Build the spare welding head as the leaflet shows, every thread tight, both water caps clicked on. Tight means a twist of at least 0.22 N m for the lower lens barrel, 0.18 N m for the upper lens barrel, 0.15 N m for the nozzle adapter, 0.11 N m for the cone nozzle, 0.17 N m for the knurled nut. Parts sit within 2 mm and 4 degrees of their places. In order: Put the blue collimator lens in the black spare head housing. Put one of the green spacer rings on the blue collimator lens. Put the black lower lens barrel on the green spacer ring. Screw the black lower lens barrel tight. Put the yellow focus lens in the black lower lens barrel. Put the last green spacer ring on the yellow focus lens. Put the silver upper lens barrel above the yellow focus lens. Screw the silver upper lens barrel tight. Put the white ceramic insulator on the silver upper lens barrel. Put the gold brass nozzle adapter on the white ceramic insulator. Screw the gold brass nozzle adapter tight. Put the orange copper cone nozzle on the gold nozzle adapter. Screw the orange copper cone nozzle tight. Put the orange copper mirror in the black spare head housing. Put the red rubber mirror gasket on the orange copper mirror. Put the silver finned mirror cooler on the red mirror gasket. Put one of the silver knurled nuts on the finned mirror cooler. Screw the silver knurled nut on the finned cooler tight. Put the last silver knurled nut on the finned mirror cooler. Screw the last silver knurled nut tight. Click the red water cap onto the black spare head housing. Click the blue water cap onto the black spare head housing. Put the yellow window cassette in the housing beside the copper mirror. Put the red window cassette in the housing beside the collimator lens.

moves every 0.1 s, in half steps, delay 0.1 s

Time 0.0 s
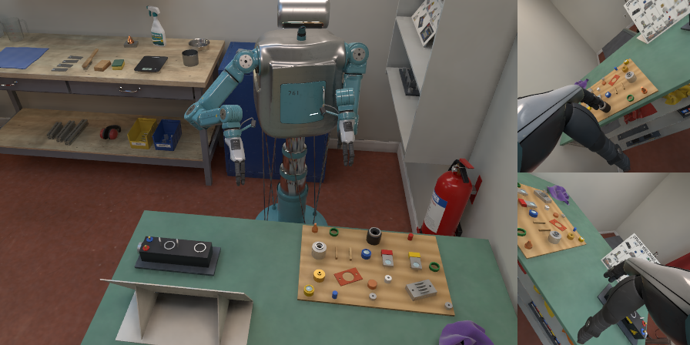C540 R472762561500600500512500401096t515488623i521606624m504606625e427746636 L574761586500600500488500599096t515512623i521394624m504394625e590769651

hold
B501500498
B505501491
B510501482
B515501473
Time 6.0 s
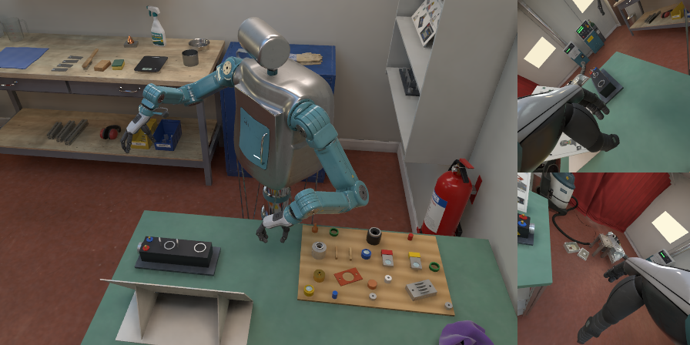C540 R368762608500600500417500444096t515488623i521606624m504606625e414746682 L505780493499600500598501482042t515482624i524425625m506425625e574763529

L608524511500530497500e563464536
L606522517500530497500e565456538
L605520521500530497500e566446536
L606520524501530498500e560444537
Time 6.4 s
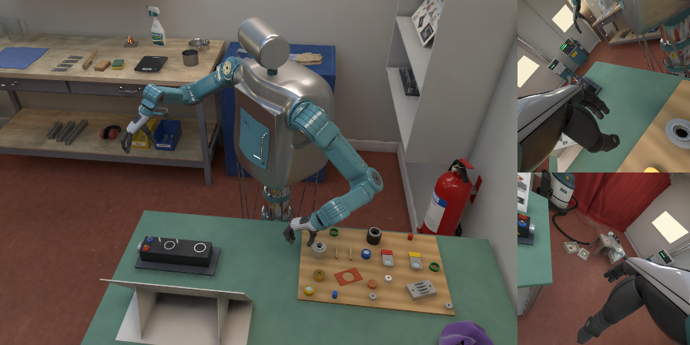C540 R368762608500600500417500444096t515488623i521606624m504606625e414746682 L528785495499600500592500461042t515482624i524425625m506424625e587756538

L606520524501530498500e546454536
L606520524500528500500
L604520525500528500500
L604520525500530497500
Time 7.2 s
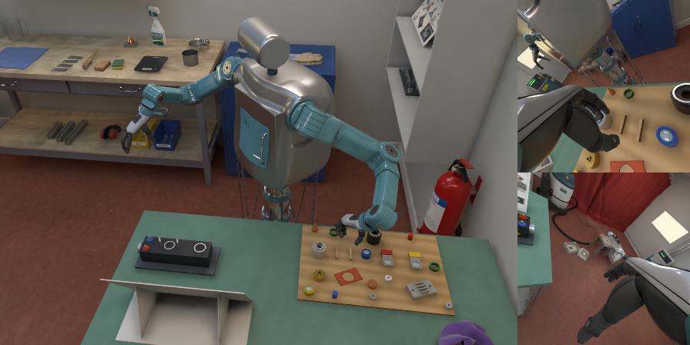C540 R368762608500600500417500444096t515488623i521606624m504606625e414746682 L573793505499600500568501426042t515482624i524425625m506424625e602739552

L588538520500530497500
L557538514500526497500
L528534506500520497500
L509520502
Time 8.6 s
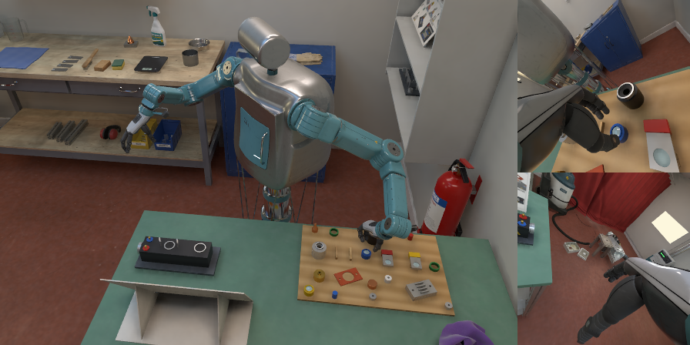C540 R368762608500600500417500444096t515488623i521606624m504606625e414746682 L590807508500600500547500412042t515482624i524425625m506424625e603738550

L495540496
L500526500
L500514500
hold
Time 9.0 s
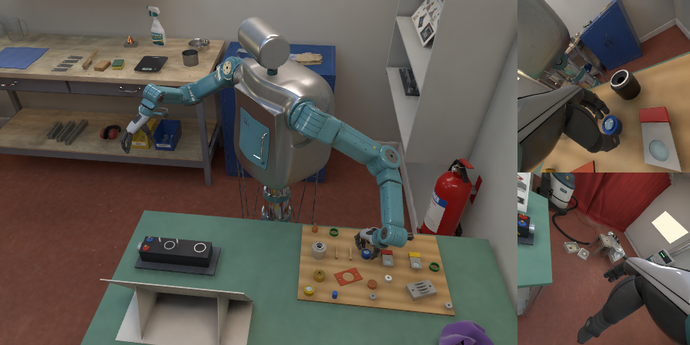C540 R368762608500600500417500444096t515488623i521606624m504606625e414746682 L589815507500600500547500412042t515482624i524425625m506424625e601741547

hold
hold
Lt500495500i500505500m500505500
L502502501
Li500505500
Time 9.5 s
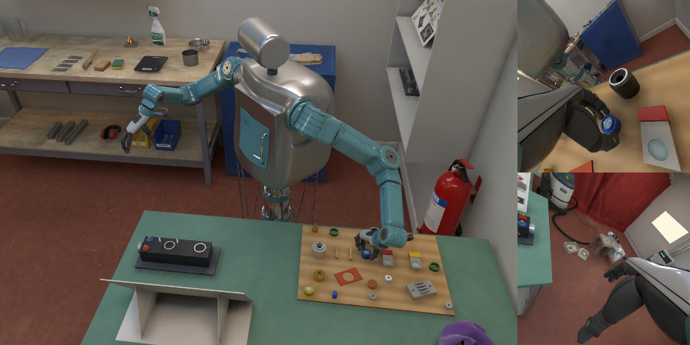C540 R368762608500600500417500444096t515488623i521606624m504606625e414746682 L589816507500600500547500412038t515480624i524427626m506427625e601742547

L499504502t500496500i500505500m500505500
Lt500497500i500505500m500505500
L500502500t500501500i500501500
L501504498t500497499i500502499m500501499
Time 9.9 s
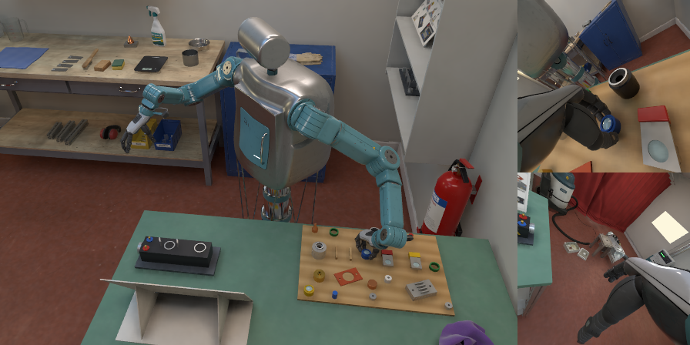C540 R368762608500600500417500444096t515488623i521606624m504606625e414746682 L589817507500600500547500412031t515477624i524431626m506432626e600742548

L501500498t501488497i499506498m500504498
L497476500t502480495i499510497m500507497
L489448501t502479495i499510498m500509497
L462436501i499511497
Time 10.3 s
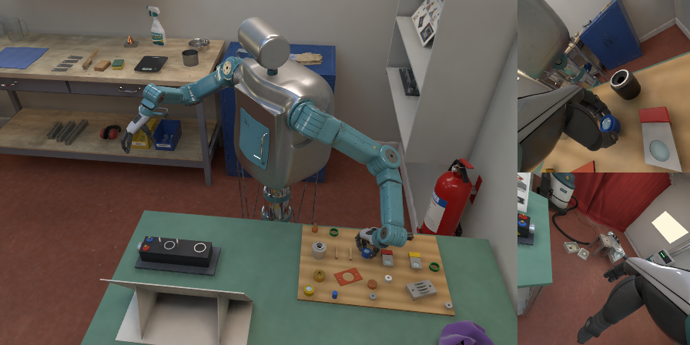C540 R368762608500600500417500444096t515488623i521606624m504606625e414746682 L589814507500600500547500412029t515476624i524432625m506432625e601741548

L433436498
L408452497i498511497m500509497
L397470499
L393486498
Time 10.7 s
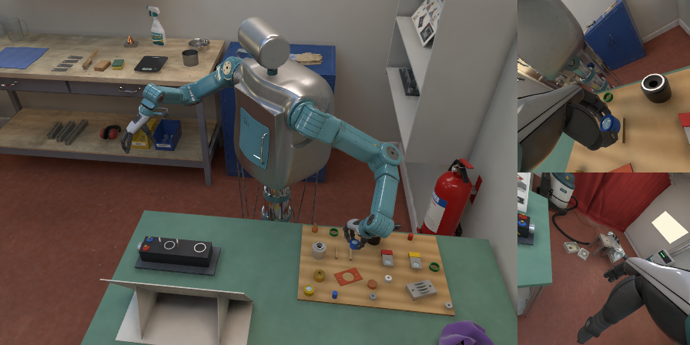C540 R368762608500600500417500444096t515488623i521606624m504606625e414746682 L573802507500600500547500412028t515475624i524432625m506432625e602740549

L391492496e482520461
L391494496e485510451
L390494498e479516446
L390496498
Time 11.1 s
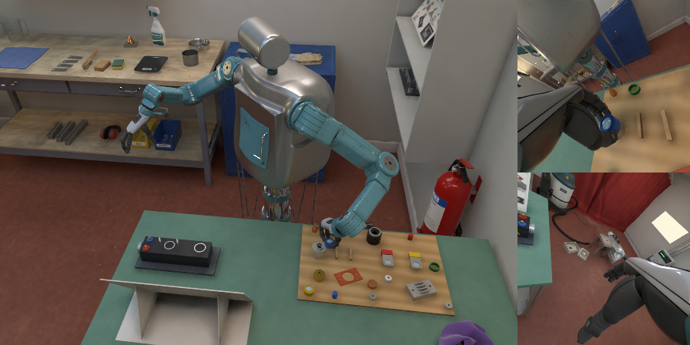C540 R368762608500600500417500444096t515488623i521606624m504606625e414746682 L550800507500600500547500412028t515475624i524432625m506432625e598744541

L390496498e466518436
L390494498e465506425
L390496498
L391496496
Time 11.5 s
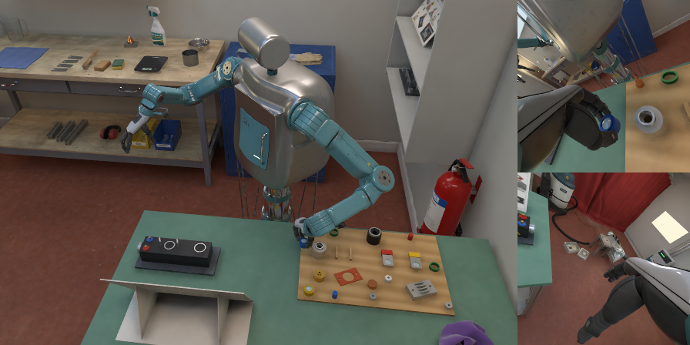C540 R368762608500600500417500444096t515488623i521606624m504606625e414746682 L527799507501600500547500412028t515475624i524432625m506432625e592747528

L390496495
L388494497
L390496498
L390496498e407534463
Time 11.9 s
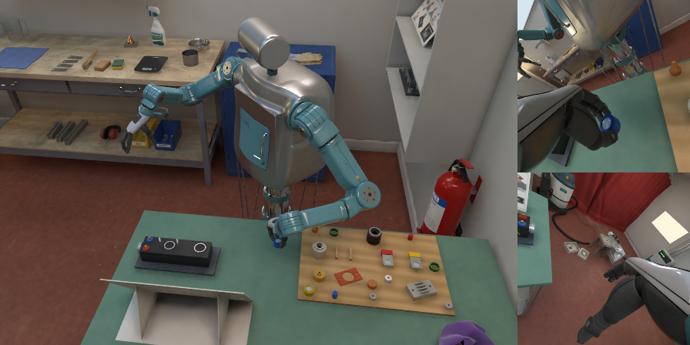C540 R368762608500600500417500444096t515488623i521606624m504606625e414746682 L504798506501600500547500412028t515475624i524432625m506432625e577752514

L388496497e400534473
L388494497e396528477
L390494498e394522483
L390496498
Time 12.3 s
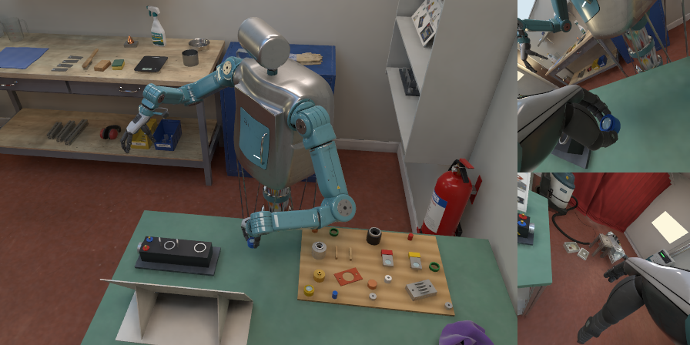C540 R368762608500600500417500444096t515488623i521606624m504606625e414746682 L480797506500600500547500412028t515475624i524432625m506432625e556758507

L391496496
L391494496
L392494499
L392494499
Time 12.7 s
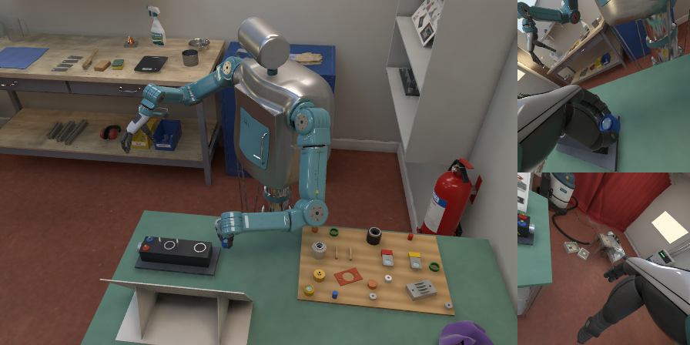C540 R368762608500600500417500444096t515488623i521606624m504606625e414746682 L457796506500600500547500412028t515475624i524432625m506432625e533760505

L397494499
L417494499
L442496500
L470498499
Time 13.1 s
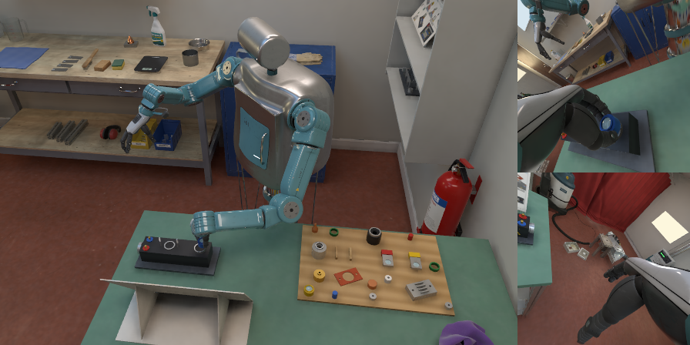C540 R368762608500600500417500444096t515488623i521606624m504606625e414746682 L437795505500600500547500412028t515475624i524432625m506432625e512756505

hold
hold
hold
hold
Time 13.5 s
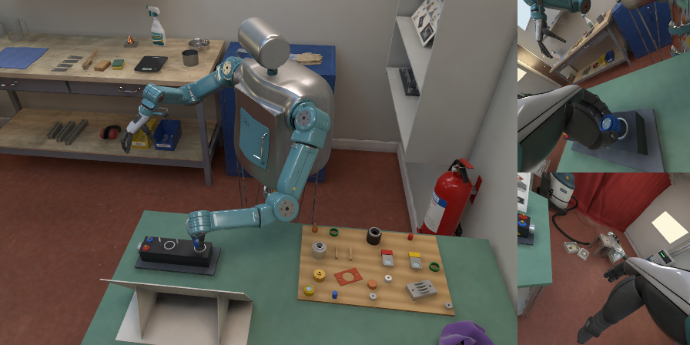C540 R368762608500600500417500444096t515488623i521606624m504606625e414746682 L435795505500600500547500412028t515475624i524432625m506432625e509754506

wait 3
L500516503501500498500
L501530506500500497500
L501530506500500497500
L502520501
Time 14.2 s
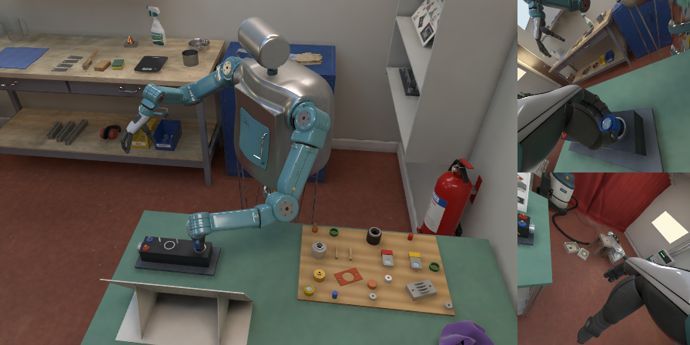C540 R368762608500600500417500444096t515488623i521606624m504606625e414746682 L435798506501600500547500412028t515475624i524432625m506432625e509755507

L500516500
L500516500
hold
hold
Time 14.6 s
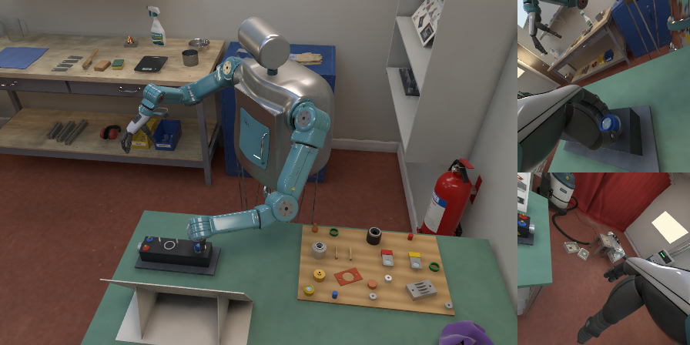C540 R368762608500600500417500444096t515488623i521606624m504606625e414746682 L435802506501600500548500412028t516476624i524432625m506433624e508756507

L500504500
hold
Lt502485496i499508498m500506498
L500502500500504500500t501495499i500503500m500502500
L500500500500506500500t500501500i500499500m500499500
Li500499500m500498500
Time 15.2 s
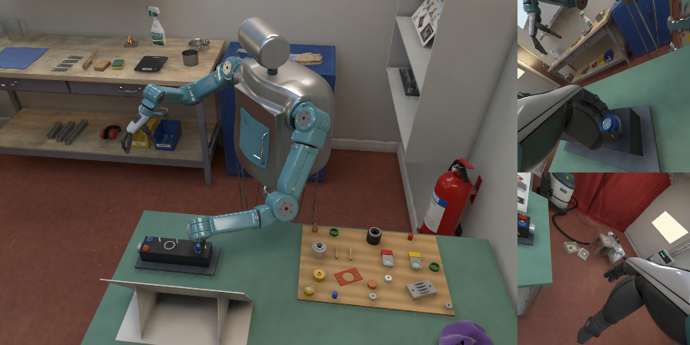C540 R368762608500600500417500444096t515488623i521606624m504606625e414746682 L435802506501600500547500412029t516476624i524432625m506433624e508756507

Lt499501500i500498500m500498500
Lt500502500i500497500m500497500
Lt500503500i500496500m500496500
Lt500503500
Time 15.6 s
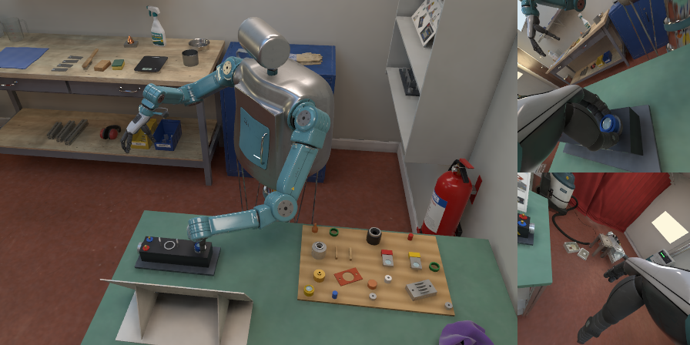C540 R368762608500600500417500444096t515488623i521606624m504606625e414746682 L435802506501600500545500411034t516478624i525430625m506430624e508755507

L500492500i500497500m500497501
L500470500500498500500i499498500m500497501
L506454499500492500500
L522454497500480500500
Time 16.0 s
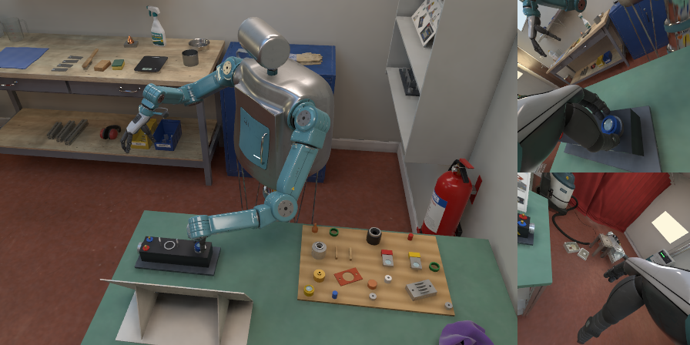C540 R368762608500600500417500444096t515488623i521606624m504606625e414746682 L435799506501600500546500411040t516481624i524426625m506426625e508755507

L545464497500468500500i500499500
L572476495500464500500
L593488494501466498500e610530505
L605498493501466498500e620526512
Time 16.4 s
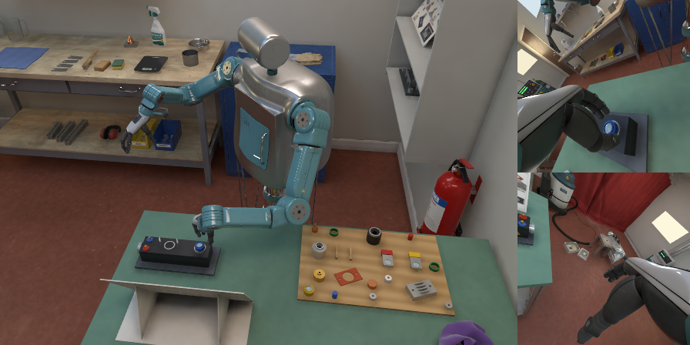C540 R368762608500600500417500444096t515488623i521606624m504606625e414746682 L444791506501600500563499422042t516481624i524425625m506425625e521759505

L606504494500464500500e625516519
L605506495500464500500e624506526
L603504494501464498500e621498533
L603504494501464498500e616492542
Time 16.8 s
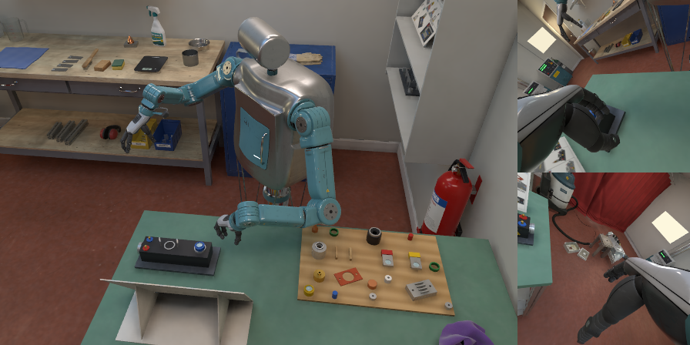C540 R368762608500600500417500444096t515488623i521606624m504606625e414746682 L466791504500600500581500441042t516481624i524425625m506425625e548763509

L603506494501464498500e612488554
L605506495501462498500e604486568
L605506495500462500500e594486581
L603506494498464499500e584482591
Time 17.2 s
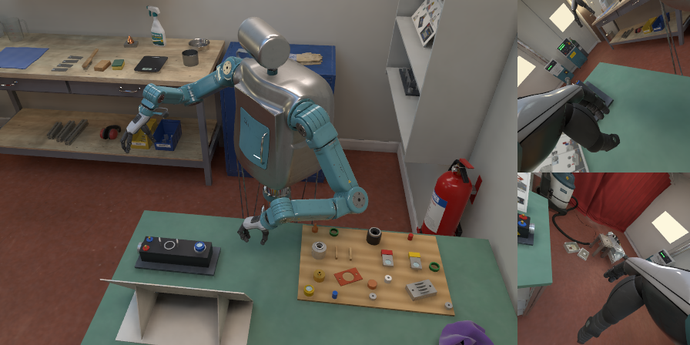C540 R368762608500600500417500444096t515488623i521606624m504606625e414746682 L489792503500600501594500465042t516481624i524425625m506425625e572760521

L605506493500464497500e570480595
L606506494500462497500
L605506495501462498500
L605506495501464498500
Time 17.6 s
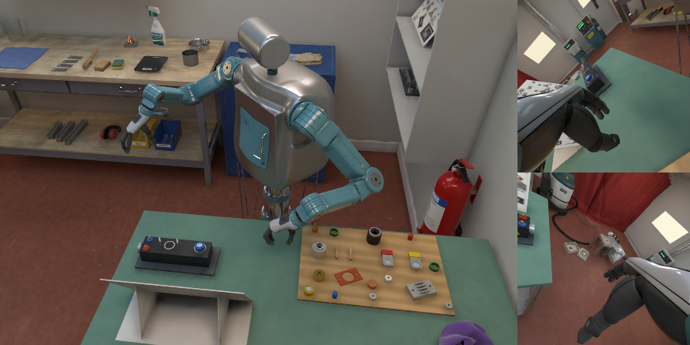C540 R368762608500600500417500444096t515488623i521606624m504606625e414746682 L511793501500600500600500493042t516481624i524425625m506425625e588756542

L603506494498464499500
L603506494498462499500
L603506494501462498500
L603506494501464498500
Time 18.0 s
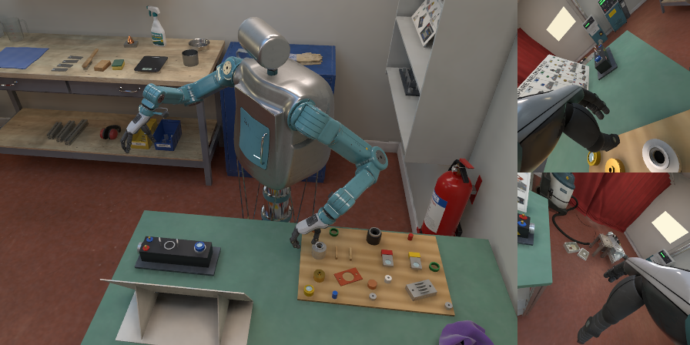C540 R368762608500600500417500444096t515488623i521606624m504606625e414746682 L533794500500600500598500520042t516481624i524425625m506425625e595750562

L603504494498464499500e495480565
L603504494498462499500e492484559
L603506494500462500500e494486546
L603506494501462498500e495488536
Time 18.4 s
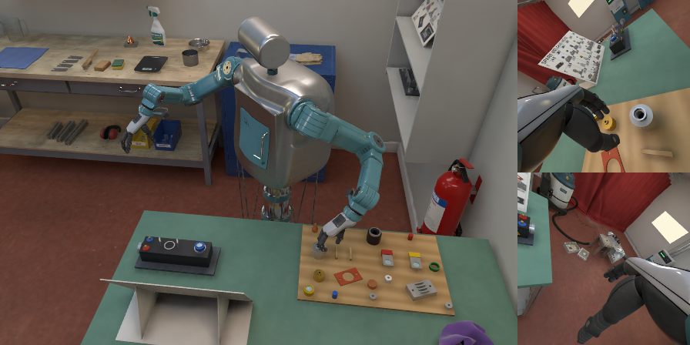C540 R368762608500600500417500444096t515488623i521606624m504606625e414746682 L555795499500600500589500546042t516481624i524425625m506425625e595745576

L603504494500462497500e482506529
L603504494498462499500e478514521
L603506494500464500500e489508511
L605504495501464498500e499498504
